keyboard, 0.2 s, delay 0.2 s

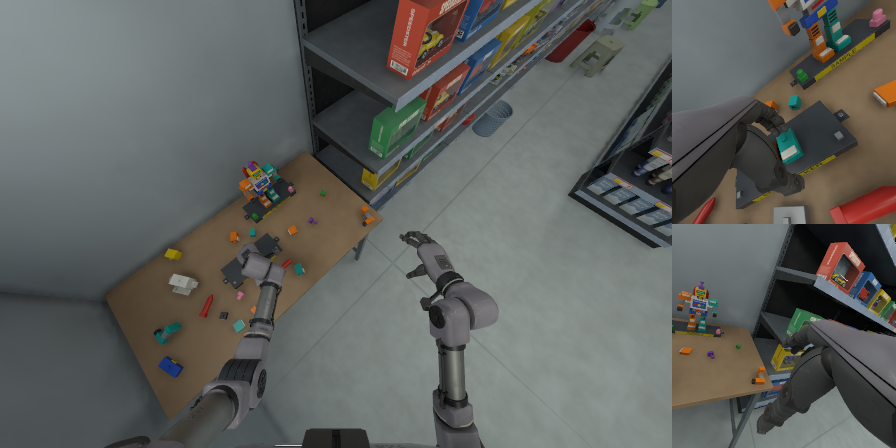R 214 648 184, -29 90 31, -8 -35 93, 96, tips 15 -12 123, 26 105 124, 5 106 125, -16 106 122, -40 102 103. L -320 908 255, 1 100 1, 70 0 -71, 69, tips 15 -5 124, 24 -88 125, 5 -92 127, -11 -40 66, -27 -37 59. Base. Head 0 66. Camera 979, 0 91 41, 100 0 0

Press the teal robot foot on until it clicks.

L> d1 f4 x1
